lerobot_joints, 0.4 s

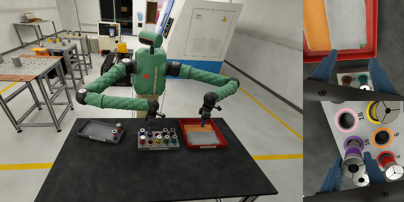R joints 82 32 -86 114 84 -93 -8, 660 -4 966, -1 0 -100, 100 0 -1, 37. L joints 86 66 -80 116 91 -96 -55, 687 368 1057, 1 0 -100, 97 -26 1, 56. Torso joints 672. Base. Camera 1454 -87 1747, -83 8 -56, 4 100 7
{"right_j1.pos": 82.5, "right_j2.pos": 31.7, "right_j3.pos": -86.1, "right_j4.pos": 114.3, "right_j5.pos": 84.0, "right_j6.pos": -92.7, "right_j7.pos": -7.7, "right_grip.pos": 33, "left_j1.pos": 86.3, "left_j2.pos": 65.6, "left_j3.pos": -79.7, "left_j4.pos": 115.6, "left_j5.pos": 90.9, "left_j6.pos": -96.4, "left_j7.pos": -55.4, "left_grip.pos": 51, "t1.pos": 672.1, "forward.pos": 0.0, "left.pos": 0.0, "turn_left.pos": 0.0}

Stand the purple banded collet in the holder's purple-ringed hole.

{"right_j1.pos": 82.2, "right_j2.pos": 31.8, "right_j3.pos": -86.2, "right_j4.pos": 114.2, "right_j5.pos": 83.6, "right_j6.pos": -92.5, "right_j7.pos": -7.8, "right_grip.pos": 24, "left_j1.pos": 86.3, "left_j2.pos": 65.6, "left_j3.pos": -79.7, "left_j4.pos": 115.6, "left_j5.pos": 90.9, "left_j6.pos": -96.4, "left_j7.pos": -55.3, "left_grip.pos": 51, "t1.pos": 672.2, "forward.pos": 0.0, "left.pos": 0.0, "turn_left.pos": 0.0}
